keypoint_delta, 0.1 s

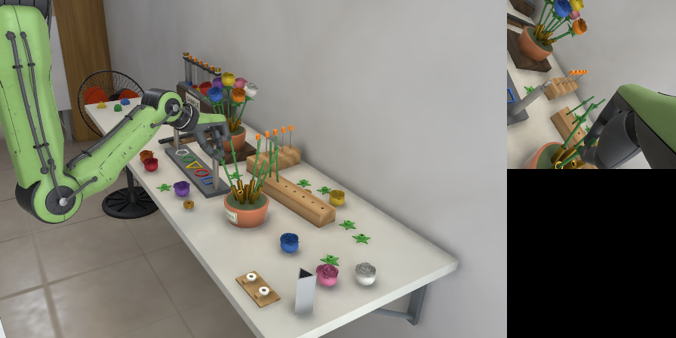R -75 462 1007, 37 93 6, 51 -26 82, 0, tips 15 36 124, 16 53 126, 6 45 63, -10 43 56. Base. Camera 1492, 1 45 89, 100 -2 0

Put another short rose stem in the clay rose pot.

R500500500t500498500i500503500m500500500r500500500 B500500500
